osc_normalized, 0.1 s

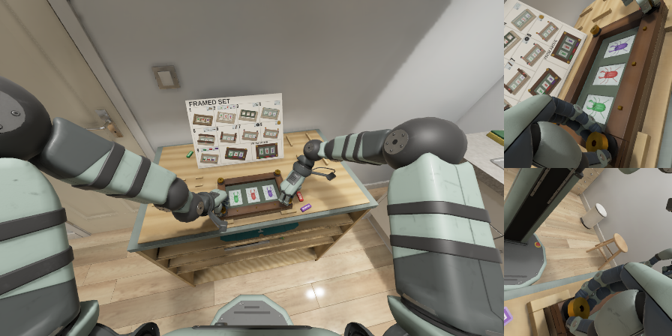R 469 -136 915, -1 0 -100, -64 76 1, 16, tips 12 25 103, 20 54 105, 4 53 104, -9 36 47. L 423 101 925, 1 -2 -100, -94 33 -1, 17, tips 12 -24 104, 20 -52 105, 5 -54 105, -8 -36 47. Base. Head 0 47. Camera 134 -1 1449, 68 0 -73, 0 -100 0

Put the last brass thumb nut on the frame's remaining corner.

[0.000, 0.000, 0.000, 0.000, 0.000, 0.000, 0.98, 0.000, 0.000, 0.000, 0.000, 0.000, 0.000, 0.000, 0.000, 0.000, 0.000, 0.000, 0.000, 0.007, 0.001, -0.013, 0.000, 0.000, 0.000, 0.96, 0.000, 0.000, 0.000, 0.000, 0.000, 0.000, 0.001, 0.006, 0.000, 0.000, 0.000, 0.000, 0.000, 0.000, 0.000, 0.000, 0.000]
